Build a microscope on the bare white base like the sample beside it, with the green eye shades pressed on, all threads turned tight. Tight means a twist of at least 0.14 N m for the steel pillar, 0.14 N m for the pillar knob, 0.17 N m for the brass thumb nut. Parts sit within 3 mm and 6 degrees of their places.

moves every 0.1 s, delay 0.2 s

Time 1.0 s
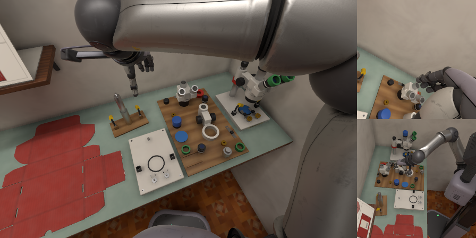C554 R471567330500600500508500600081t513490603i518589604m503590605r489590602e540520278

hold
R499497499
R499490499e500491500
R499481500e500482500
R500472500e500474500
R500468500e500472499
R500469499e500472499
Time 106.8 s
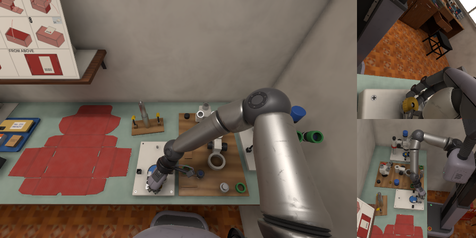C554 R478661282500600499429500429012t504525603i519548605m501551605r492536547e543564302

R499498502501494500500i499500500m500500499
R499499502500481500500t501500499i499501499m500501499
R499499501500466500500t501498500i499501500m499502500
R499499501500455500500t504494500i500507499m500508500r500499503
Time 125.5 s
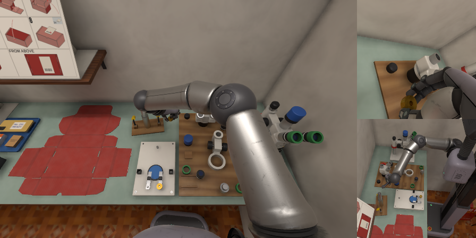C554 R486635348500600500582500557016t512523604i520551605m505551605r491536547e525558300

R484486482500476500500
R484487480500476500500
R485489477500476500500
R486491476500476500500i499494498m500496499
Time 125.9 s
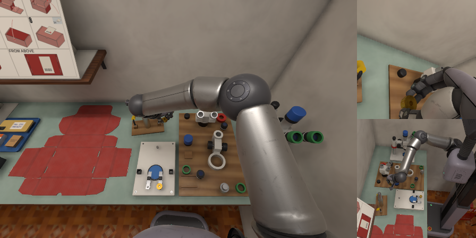C554 R480630343500600500563500578016t512523604i520551605m505551605r491536547e528551299

R488492475499476500500e512487496
R488493475499476500500e513489497
R489495474499476500500
R490496474500476500500
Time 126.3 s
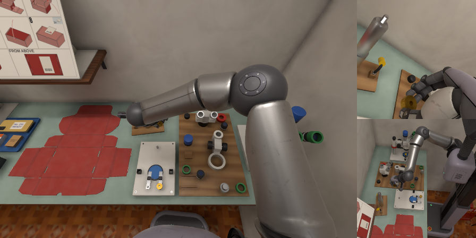C554 R476628335500600500538500593016t512523604i520551605m505552605r491536547e531546297

R492498478500480500500
R495498486500487501500
hold
hold
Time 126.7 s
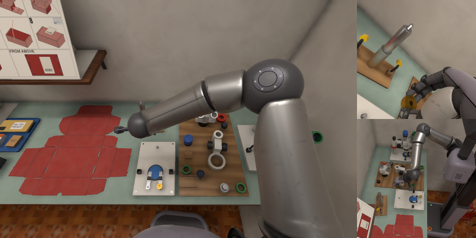C554 R473627327500600500515500599016t512523604i520551605m505552605r491536547e534543296

R500500499500500500500
hold
R499500498500499500500
R497500491500492500500
R494500483500485500500
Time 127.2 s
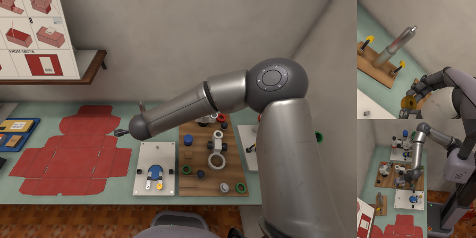C554 R473627327500600500513500599016t512523604i520551605m505552605r491536547e535543296

R493500476500479500500e509496498
R493501473500476500500e510497498
R493502472500476500500e510498498
R494503472500476500500e508498498
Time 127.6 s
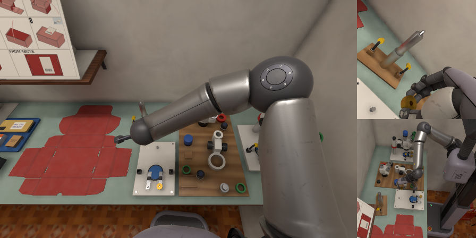C554 R472627321500600500496500600016t512523604i520551605m505552605r491536547e537542296

R494505472500476500500e508499499
R495506473500475500500e508500500
R495507473500475500500e508502501
R495507473500475500500
